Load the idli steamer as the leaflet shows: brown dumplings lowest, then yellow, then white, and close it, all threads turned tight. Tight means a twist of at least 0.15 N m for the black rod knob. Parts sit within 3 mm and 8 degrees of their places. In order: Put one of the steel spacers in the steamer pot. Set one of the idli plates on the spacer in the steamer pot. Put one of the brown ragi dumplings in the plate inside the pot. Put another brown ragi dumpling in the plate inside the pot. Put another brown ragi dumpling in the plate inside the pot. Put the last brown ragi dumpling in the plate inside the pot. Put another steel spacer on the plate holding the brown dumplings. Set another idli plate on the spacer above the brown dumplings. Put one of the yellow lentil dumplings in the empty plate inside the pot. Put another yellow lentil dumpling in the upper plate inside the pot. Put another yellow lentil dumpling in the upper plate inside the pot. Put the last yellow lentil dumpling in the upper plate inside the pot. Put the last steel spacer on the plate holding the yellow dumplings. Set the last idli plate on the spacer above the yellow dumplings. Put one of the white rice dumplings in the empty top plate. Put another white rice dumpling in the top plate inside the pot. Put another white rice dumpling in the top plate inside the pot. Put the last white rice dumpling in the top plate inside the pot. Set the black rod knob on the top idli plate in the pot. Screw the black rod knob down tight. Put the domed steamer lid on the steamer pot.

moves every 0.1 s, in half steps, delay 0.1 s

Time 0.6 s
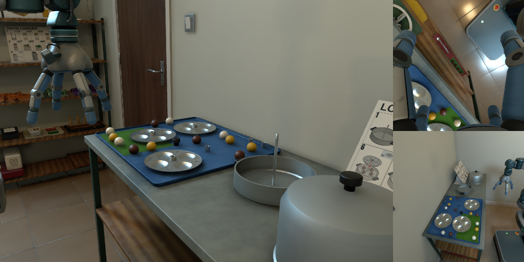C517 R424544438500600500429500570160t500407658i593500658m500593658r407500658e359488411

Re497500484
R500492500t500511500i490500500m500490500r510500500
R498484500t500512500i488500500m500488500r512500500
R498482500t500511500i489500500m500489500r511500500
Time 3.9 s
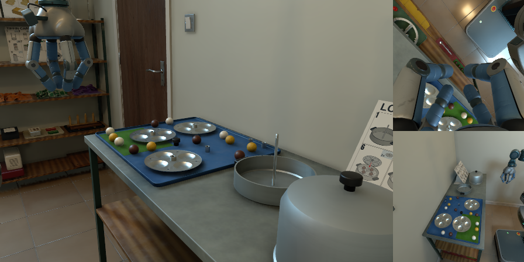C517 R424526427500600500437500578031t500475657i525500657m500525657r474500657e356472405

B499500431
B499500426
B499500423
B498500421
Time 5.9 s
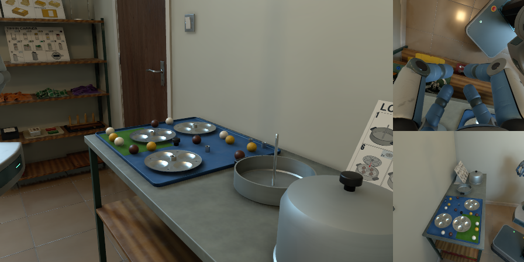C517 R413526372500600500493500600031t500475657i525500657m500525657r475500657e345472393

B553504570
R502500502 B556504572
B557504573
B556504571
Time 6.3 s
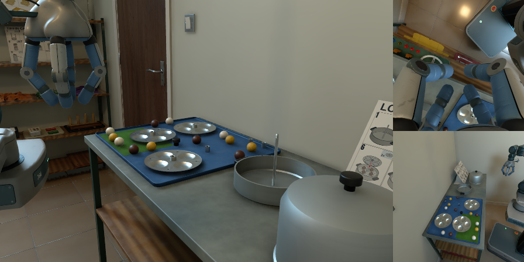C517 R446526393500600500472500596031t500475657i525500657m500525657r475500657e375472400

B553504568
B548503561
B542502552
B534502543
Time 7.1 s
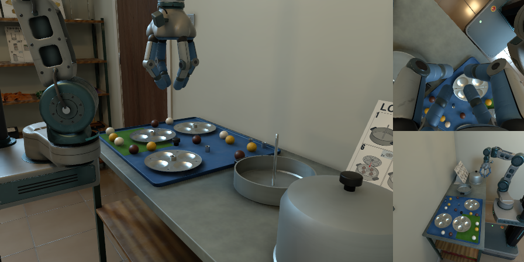C517 R485526438500600500444500583031t500475657i525500657m500525657r475500657e415472422

R498500496
hold
hold
hold
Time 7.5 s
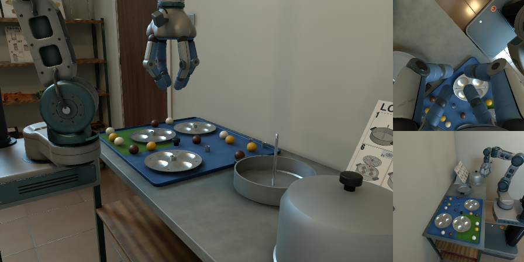C517 R485526437500600500444500583031t500475657i525500657m500525657r475500657e415472421

R502504506500500498500e495506522 B500500500
R505508512500500494500e491510551
R507512520498500494500e493514577
R503510518500500494500e494518597
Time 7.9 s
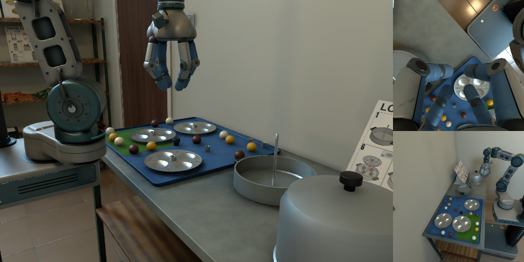C517 R486527438502600500444501583031t500475657i525500657m500525657r475500657e414473426

R503512520500500494500e495518605
R504512524500500494500e498516616
R506518530e502516624
R508522538500500496500e504512616
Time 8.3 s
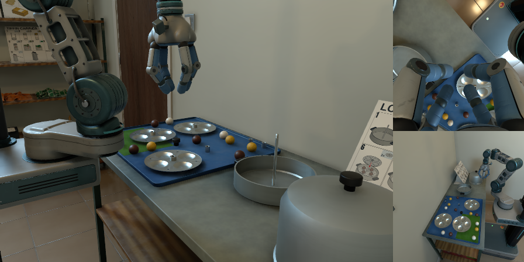C517 R486529442507600500444504583031t500475657i525500657m500525657r475500657e413477447

R507522542e500508592
R509522542500502498500e496502560
R514534559500502504500e508490534
R521546579501502512500
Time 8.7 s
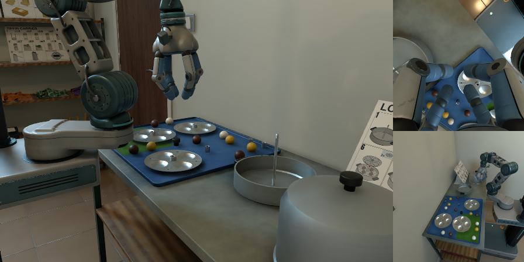C517 R489535451508600500444505583031t500475657i525500657m500525657r475500657e414478466

R526556591499500514500
R526558593499500508500
R524558593
R524556593500500500500
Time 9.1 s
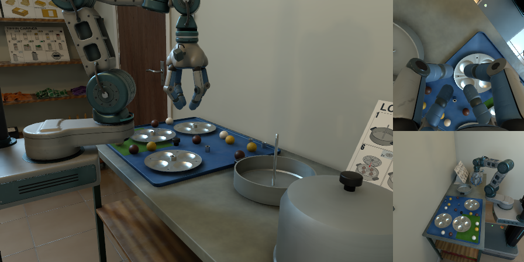C517 R493546469500600500444500583031t500475657i525500657m500525657r475500657e421474468

R526556593
R526558593
R526558593
R526558593
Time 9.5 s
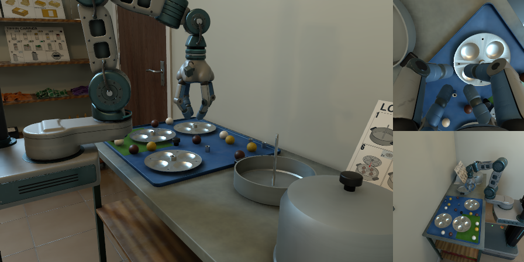C517 R498558488499600499444500583031t500475657i525500657m500525657r475500657e432471473

R526558593
R526558591
R526558589
R524558587
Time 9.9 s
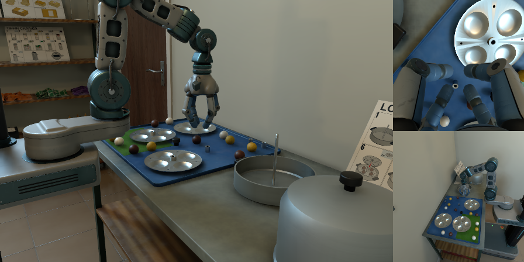C517 R503570507499600499444500583031t500475657i525500657m500525657r475500657e445472483

R521554577
R518548563
R515538543502502498500
R510528527
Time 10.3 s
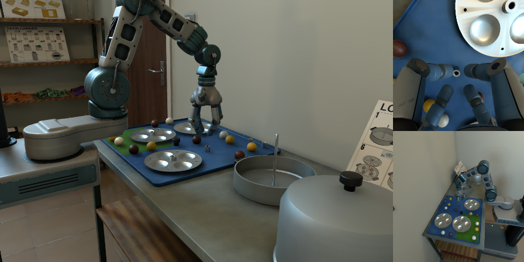C517 R507582523499600499444500583031t500475657i525500657m500525657r475500657e456476494

R505516514
hold
hold
hold
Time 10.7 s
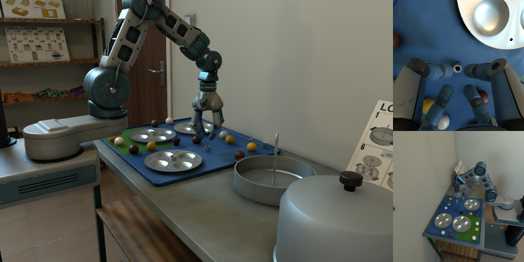C517 R509586527500600500444500583031t500475657i525500657m500525657r475500657e459478497

hold
R500502498
R500508498
R500510498
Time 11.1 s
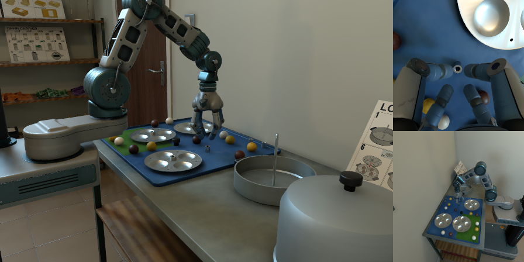C517 R509586527500600500445500583031t500475657i525500657m500525657r475500657e459478497

R500512500
R500512500
R500512498
R500512498
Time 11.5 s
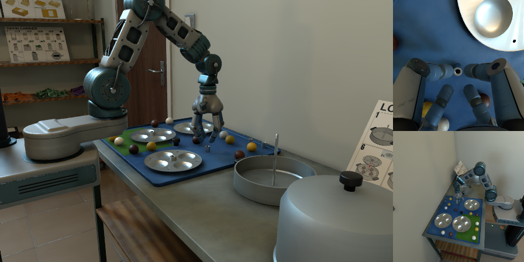C517 R509589527500600500445500583031t500475657i525500657m500525657r475500657e460479498

R500512500
R500512500
R498510500
R500510500500500502500
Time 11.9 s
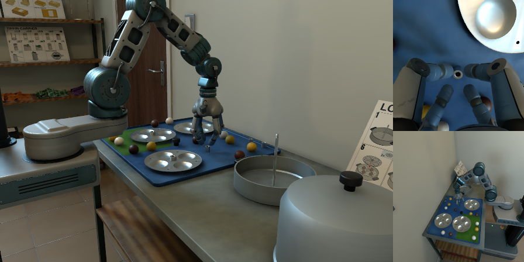C517 R509592527500600500445500583031t500475657i525500657m500525657r475500657e461479498

R500512500
R500512500
R500512500
R500512500
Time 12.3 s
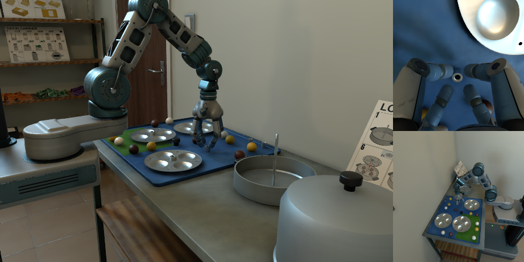C517 R509594527499600500445500583031t500475657i525500657m500525657r475500657e463480499

R500512498
R500512498
R500510500
R500512500
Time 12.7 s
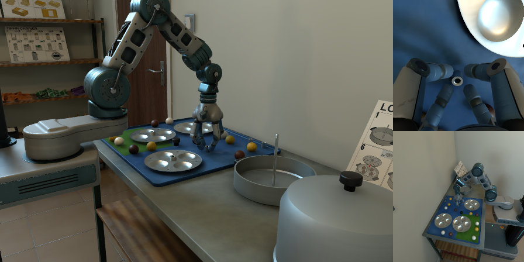C517 R509597526499600500445500583031t500475657i525500657m500525657r475500657e464481500

R500512500
R500512500
R500510500
R500510500
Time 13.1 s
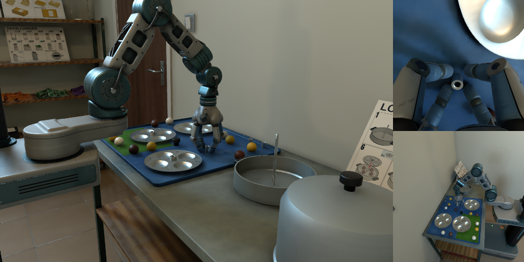C517 R509599526499600500445500583031t500475657i525500657m500525657r475500657e466482501

R500500500
hold
hold
hold
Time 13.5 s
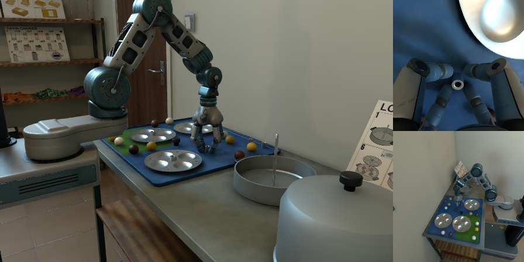C517 R509599527499600500445500583030t500475657i525500657m500525657r475500657e466482501

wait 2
R498496498t500502500i498500500m500498500r502500500
R498492500t500504500i495500500m500495500r505500500
R500492500
Rt500504500i495500500m500495500r505500500
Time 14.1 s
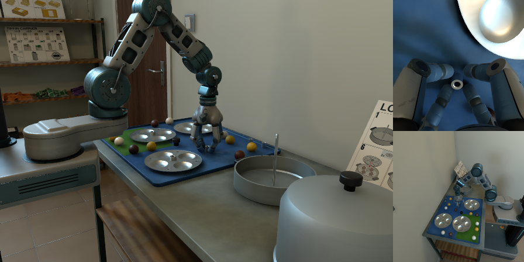C517 R509598526499600500445500583027t500477657i523500657m500523657r477500657e465482500

Rt500504500i495500500m500495500r505500500
Rt500504500i495500500m500495500r505500500
Rt500504500i495500500m500495500r505500500
Rt500504500i495500500m500495500r505500500
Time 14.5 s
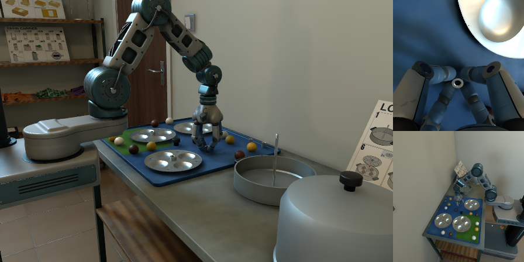C517 R509598526499600500445500583017t500482657i517500657m500517657r482500657e465482500

Rt500501500i498500499m500498499r502500499
Rt500504498i492500496m500493496r508500496
Rt500508495i486500492m500486492r514500492
R500498498t500511494i483500490m500483490r517500490
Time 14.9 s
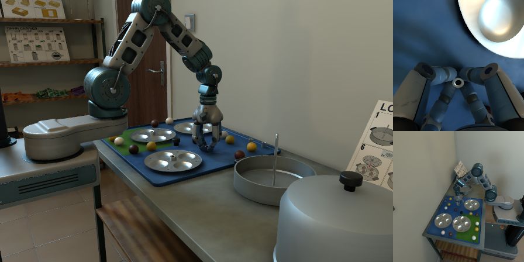C517 R509598526499600500445500583014t500483658i516500658m500516658r483500658e465482500

R505482490500502500500
R515464479500506500500t500509495i484500491m500485491
R529452456500512500500m500485492
R540448437500518500500
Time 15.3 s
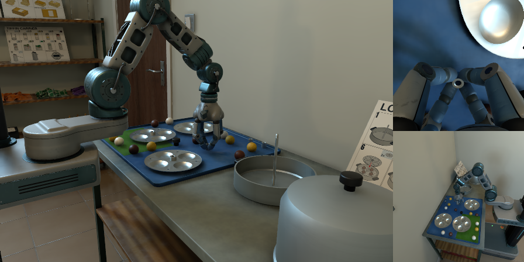C517 R510594524500600500446500584011t500484657i515500657m500514657r485500657e464481498

R549448427500524500500
R551450423500528500500
R551452421500530500500
R553452420500530500500
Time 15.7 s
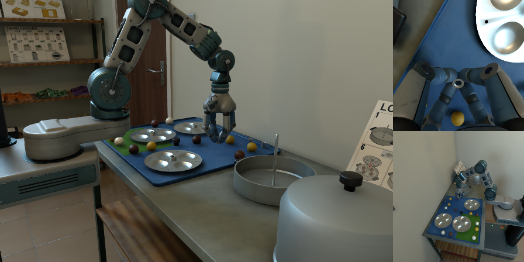C517 R519583510500600500460500592011t500484656i515500657m500515657r485500657e464478488

R553452420500530500500
R553454420500530500500
R553454420500530500500
R553454420498532500500
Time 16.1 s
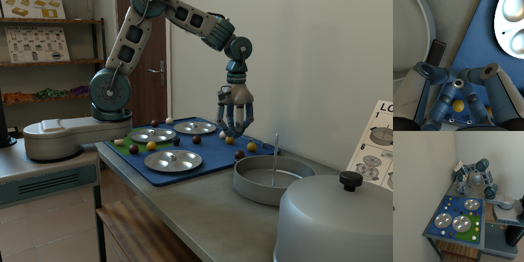C517 R531573493500600501482499598011t500484656i515500657m500515657r485500657e467477480

R553456418498532500500
R553456420500530500500
R553458420500528500500
R551462423500526500500
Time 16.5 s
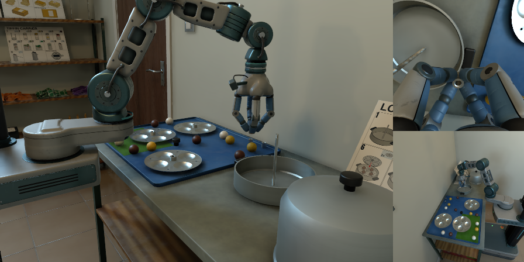C517 R542564476500600500504500600011t500484656i515500657m500515657r485500657e472479472

R546470431500522500500
R538476441500516498500
R529488456500512498500
R520498471500508500500
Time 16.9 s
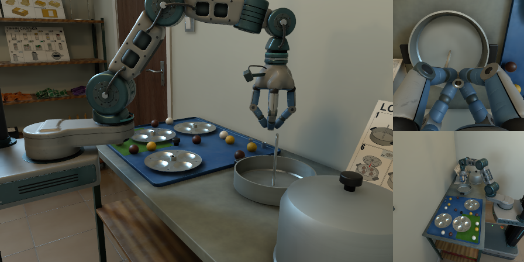C517 R552557462500600500520500598011t500484656i515500657m500515657r485500657e480483464

R509502485500504500500
hold
R500498500
hold
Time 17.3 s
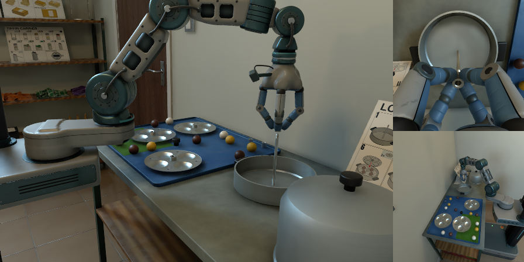C517 R554557457500600500524500597011t500484656i515500657m500515657r485500657e482485462

hold
R500502500
R500506502498500500500
R502510502
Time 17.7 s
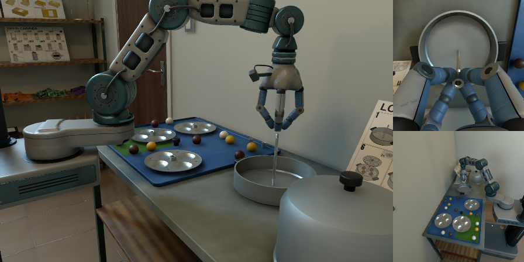C517 R554557458500600500524500597011t500484656i515500657m500515657r485500657e482485462

R502512504
R500512502
R500512500
R500510500
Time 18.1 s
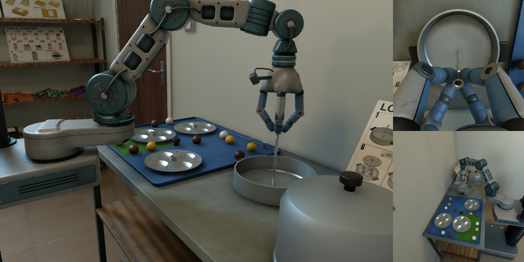C517 R555559458500600500524500597011t500484656i515500657m500515657r485500657e483485462

R500506500
R500502500
hold
hold
R500524500
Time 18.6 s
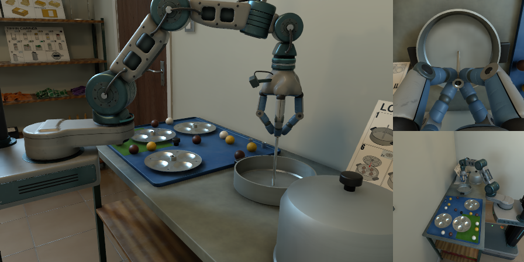C517 R555560458500600500524500597011t500484656i515500657m500515657r485500657e483486462

R500550500
R500576500
R500586500
R500584500
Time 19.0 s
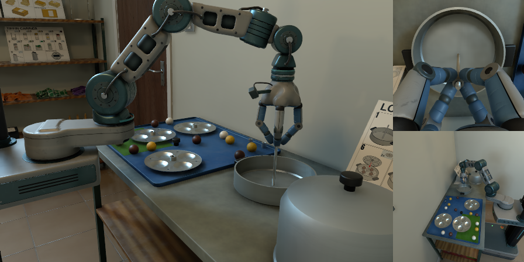C517 R555570458500600500524500597011t500484656i515500657m500514657r485500657e485487463

R500570500
R500552500
R500536500
R500518500
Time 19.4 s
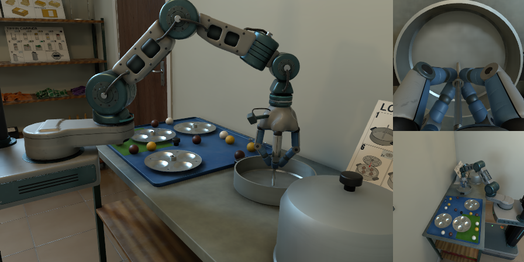C517 R555585458500600500524500597011t500484656i515500657m500515657r485500657e489491462

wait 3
Rt500504498i492500496m500492496r508500496
Rt500501500i499500500m500501500r499500500
Rt500498500i502500500m500502500r498500500
Rt500496500i504500500m500504500r496500500
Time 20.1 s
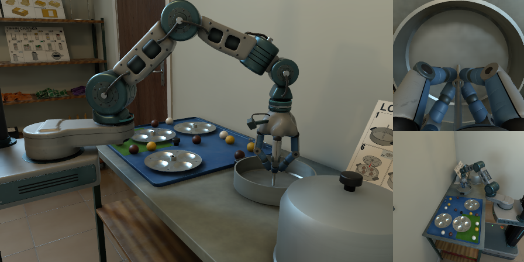C517 R555587458500600500524500597014t500483657i516500658m500516657r483500657e489492462

Rt500492500i509500500m500508500r493500500
Rt500492500i509500500m500508500r493500500
Rt500496501i506500500
hold
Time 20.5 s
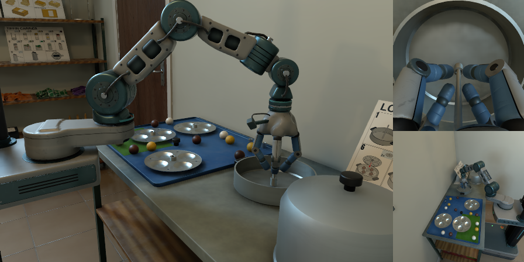C517 R555587458500600500524500597029t500475657i524500657m500523657r477500657e489491462

R500486500
R500462500
R500434500
R500412500t500499500
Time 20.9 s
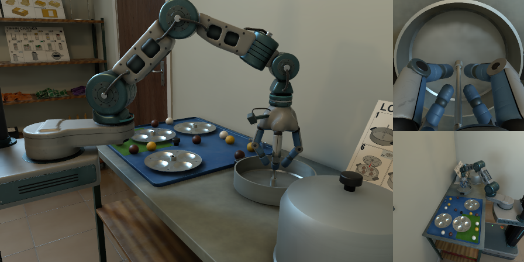C517 R555582458500600499524500597030t500476658i525500657m500525657r475500657e488490462

R498400504
R491398513
R474418534
R454450561e454472539
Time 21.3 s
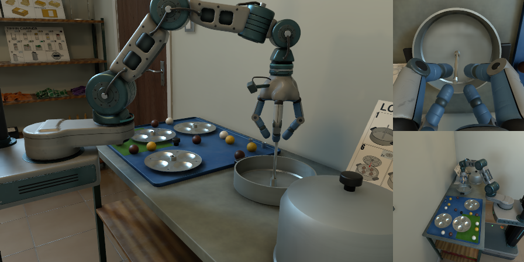C517 R553562460501600499525500597031t500475658i525500657m500525657r475500657e483485463

R439480582e445470550
R434496590e443472550
R434506589500498502500e445476546
R434510589
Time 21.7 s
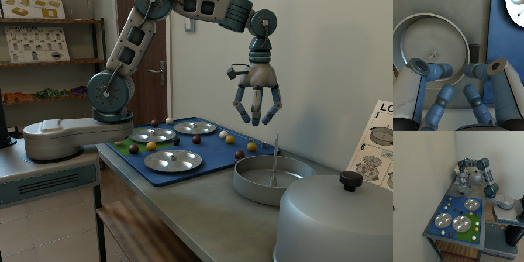C517 R541558476501600499524500597031t500475658i525500657m500525657r475500657e471479472

R434512590
R434514589
R431516587
R431516585
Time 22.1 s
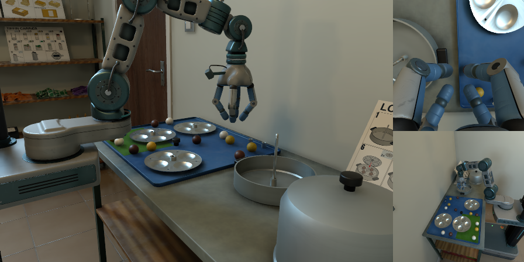C517 R527561495500600499524500597031t500475658i525500657m500525657r475500657e460475481

R429514585
R427514583
R427516583502498500500
R425516581
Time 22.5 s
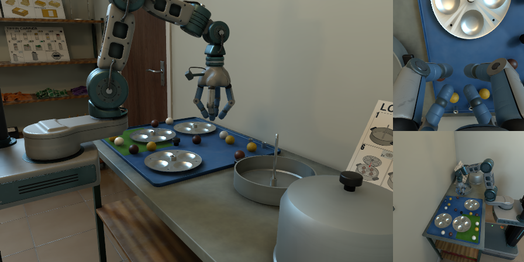C517 R511564513500600500523500597031t500475658i525500657m500525657r475500657e450473487

R425514579
R423514579
R423514577
R421514575500498502500
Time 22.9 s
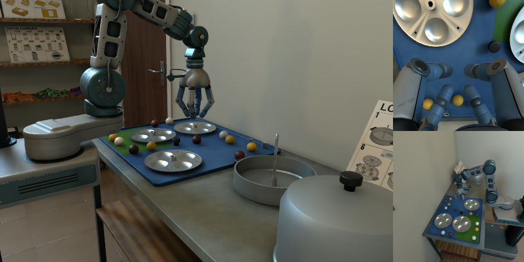C517 R495567530501600500523500597031t500475658i525500657m500525657r475500657e441472493

R421516575
R421516575
R419518573
R419518573e464502538
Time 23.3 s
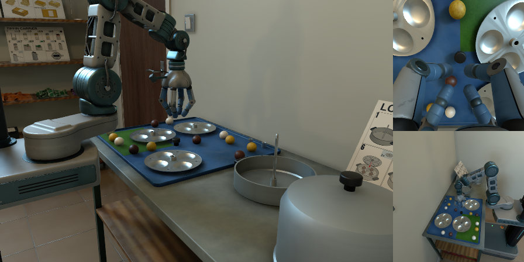C517 R478570546500600500522500598031t500475658i525500657m500525657r475500657e434472500

R420522571
R422526571
R430530563
R441534552502498500500
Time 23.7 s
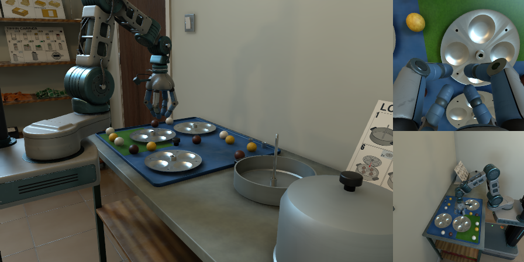C517 R462576560500600500522500598031t500475658i525500657m500525657r475500657e427473508

R456536539
R473534524
R489524511
R496512502
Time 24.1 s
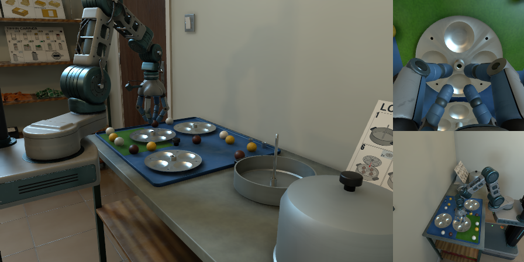C517 R453583568500600500521500598031t500475658i525500657m500525657r475500657e425475516

hold
hold
hold
R502516498
R500534498498500500500
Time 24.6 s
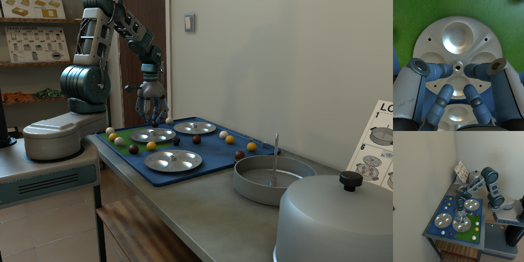C517 R453584568500600501521499598031t500475658i525500657m500525657r475500657e425475517

R500546500
R500546500
R500538498
R500526500
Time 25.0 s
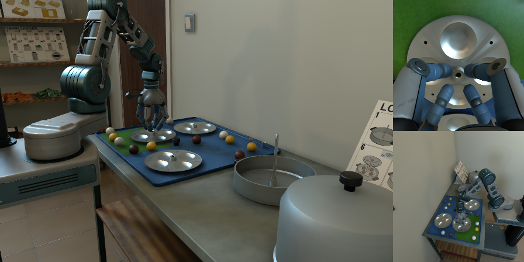C517 R453592568500600499521501598031t500475658i525500657m500525657r475500657e428478521

R500514500
hold
hold
hold
